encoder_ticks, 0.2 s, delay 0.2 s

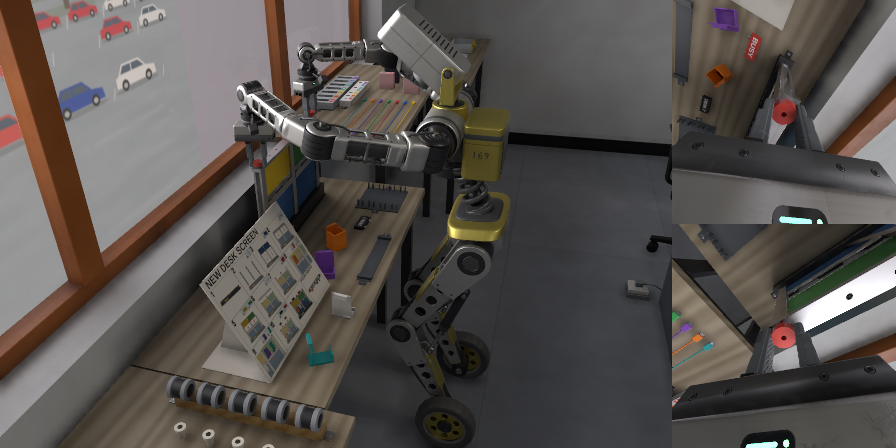R joints 115 24 -114 57 -64 92 46, 566 -203 336, 0 0 -100, 29 96 0, 27. L joints 104 32 -88 62 -84 104 -45, 556 237 335, 0 1 -100, 97 24 0, 27. Torso joints 378. Base. Camera -246 1697 1055, 31 -81 -50, -94 -34 -4
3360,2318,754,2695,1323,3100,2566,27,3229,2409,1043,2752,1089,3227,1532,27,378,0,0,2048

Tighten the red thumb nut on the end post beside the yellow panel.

3391,2306,682,2698,1382,3069,3161,19,3218,2412,1063,2755,1075,3234,911,19,379,0,0,2048
